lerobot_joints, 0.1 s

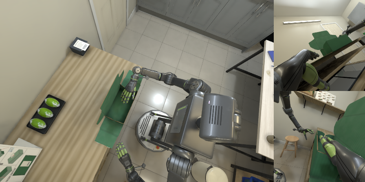R joints 25 24 -18 87 95 -87 -50, 413 -90 879, -29 47 -84, 21 88 42, 29, tips 54 104 74, 27 143 97, 4 153 102, -18 144 98, -40 123 85. L joints -31 53 -13 91 10 56 30, 325 285 815, 65 -60 -47, -38 28 -88, 96, tips 15 12 123, 21 -104 125, 3 -106 125, -13 -107 121, -28 -104 102. Torso joints 433. Base. Camera 348 190 1885, 5 -32 -94, -92 -39 9
{"right_j1.pos": 25.4, "right_j2.pos": 24.5, "right_j3.pos": -18.5, "right_j4.pos": 86.9, "right_j5.pos": 94.5, "right_j6.pos": -87.4, "right_j7.pos": -50.4, "right_grip.pos": 30, "right_thumb_x.pos": 54.4, "right_thumb_y.pos": 104.1, "right_thumb_z.pos": 74.2, "right_index_x.pos": 26.7, "right_index_y.pos": 143.2, "right_index_z.pos": 97.1, "right_middle_x.pos": 4.4, "right_middle_y.pos": 153.2, "right_middle_z.pos": 102.0, "right_ring_x.pos": -17.9, "right_ring_y.pos": 144.4, "right_ring_z.pos": 97.6, "right_little_x.pos": -39.8, "right_little_y.pos": 122.5, "right_little_z.pos": 85.1, "left_j1.pos": -30.7, "left_j2.pos": 52.9, "left_j3.pos": -13.2, "left_j4.pos": 90.9, "left_j5.pos": 9.9, "left_j6.pos": 56.3, "left_j7.pos": 29.7, "left_grip.pos": 100, "left_thumb_x.pos": 15.2, "left_thumb_y.pos": 11.7, "left_thumb_z.pos": 122.8, "left_index_x.pos": 20.5, "left_index_y.pos": -104.4, "left_index_z.pos": 124.7, "left_middle_x.pos": 3.5, "left_middle_y.pos": -105.8, "left_middle_z.pos": 125.0, "left_ring_x.pos": -12.6, "left_ring_y.pos": -106.8, "left_ring_z.pos": 121.5, "left_little_x.pos": -28.1, "left_little_y.pos": -104.1, "left_little_z.pos": 102.4, "t1.pos": 433.5, "forward.pos": 0.0, "left.pos": 0.0, "turn_left.pos": 0.0}

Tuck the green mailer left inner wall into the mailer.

{"right_j1.pos": 25.2, "right_j2.pos": 24.0, "right_j3.pos": -18.6, "right_j4.pos": 84.7, "right_j5.pos": 95.2, "right_j6.pos": -87.9, "right_j7.pos": -50.9, "right_grip.pos": 31, "right_thumb_x.pos": 55.4, "right_thumb_y.pos": 104.1, "right_thumb_z.pos": 74.2, "right_index_x.pos": 26.9, "right_index_y.pos": 143.4, "right_index_z.pos": 96.7, "right_middle_x.pos": 5.1, "right_middle_y.pos": 153.9, "right_middle_z.pos": 101.4, "right_ring_x.pos": -17.4, "right_ring_y.pos": 144.9, "right_ring_z.pos": 97.6, "right_little_x.pos": -39.7, "right_little_y.pos": 122.6, "right_little_z.pos": 85.1, "left_j1.pos": -22.0, "left_j2.pos": 47.5, "left_j3.pos": -18.0, "left_j4.pos": 76.1, "left_j5.pos": 5.8, "left_j6.pos": 69.9, "left_j7.pos": 29.9, "left_grip.pos": 100, "left_thumb_x.pos": 15.3, "left_thumb_y.pos": 11.9, "left_thumb_z.pos": 122.8, "left_index_x.pos": 20.5, "left_index_y.pos": -105.7, "left_index_z.pos": 124.5, "left_middle_x.pos": 3.5, "left_middle_y.pos": -105.1, "left_middle_z.pos": 125.1, "left_ring_x.pos": -12.6, "left_ring_y.pos": -106.8, "left_ring_z.pos": 121.3, "left_little_x.pos": -27.6, "left_little_y.pos": -104.9, "left_little_z.pos": 101.7, "t1.pos": 433.2, "forward.pos": 0.0, "left.pos": -0.1, "turn_left.pos": 0.0}
